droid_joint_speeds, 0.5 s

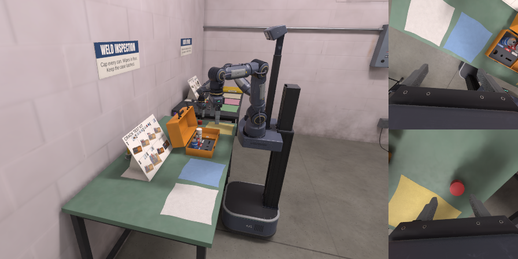R joints -3 48 -17 83 -10 48 -43, 543 -274 104, -1 0 -100, 66 -75 0, 71. L joints 18 7 -32 70 -9 89 -29, 296 569 402, 0 0 -100, 36 -93 0, 110. Torso joints 568. Base. Camera 148 1643 804, 21 -89 -40, -97 -24 2

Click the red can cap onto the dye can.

[0.02, 0.01, 0.01, -0.03, 0.00, 0.01, -0.02, 0.36, 0.00, 0.00, 0.00, 0.00, 0.00, 0.00, 0.00, 0.00, 0.001, 0.000, 0.000, 0.000]
